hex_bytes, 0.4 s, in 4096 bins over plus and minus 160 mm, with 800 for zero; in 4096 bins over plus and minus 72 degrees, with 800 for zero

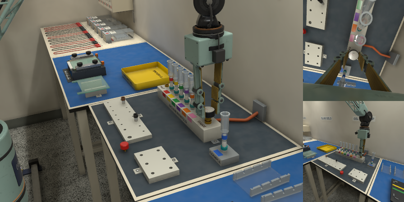R 147 496 949, 0 100 0, 90 0 45, 42. Base. Camera 600, -3 44 90, 100 7 0

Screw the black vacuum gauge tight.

7FE8058038027FABD7CB0800800800
